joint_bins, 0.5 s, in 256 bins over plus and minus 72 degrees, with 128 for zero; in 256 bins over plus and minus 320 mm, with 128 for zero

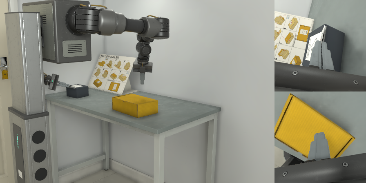R joints 85 10 -98 82 -67 -8 115, 573 -22 178, 14 21 -97, 72 -69 -4, 0. L joints 16 70 -97 59 68 34 18, 395 580 88, 81 -51 -28, -37 -7 -93, 0. Torso joints 828. Base. Camera -665 -1458 525, 63 75 -21, 77 -64 0

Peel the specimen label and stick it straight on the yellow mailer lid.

128 128 128 128 128 128 129 0 136 142 123 150 120 126 119 0 128 128 128 128
